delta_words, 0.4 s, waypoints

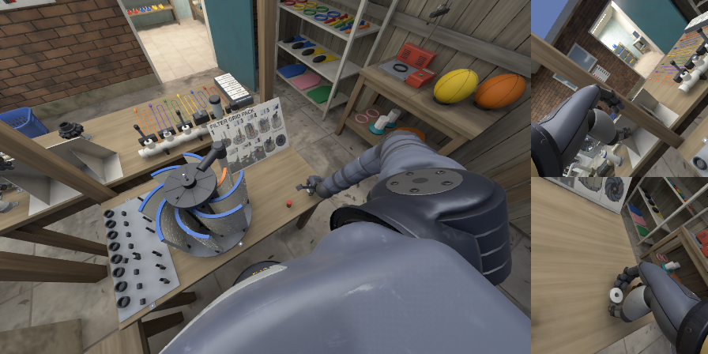R 237 839 443, 0 100 0, 7 0 100, 37, tips 15 20 124, 24 71 125, 6 73 125, -10 40 66, -21 39 59. L -733 421 266, -32 86 38, 18 46 -87, 34, tips 15 -22 124, 23 -71 125, 6 -71 126, -10 -40 66, -22 -39 60. Base. Head -30 58. Camera 1575, 0 85 53, 100 0 0

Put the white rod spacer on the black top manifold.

R down 2 close 12t500505500i500494500m500493500r500500500l500500500 L right 0t500500500i500500500m500501500r500500500l500500500 B500500500
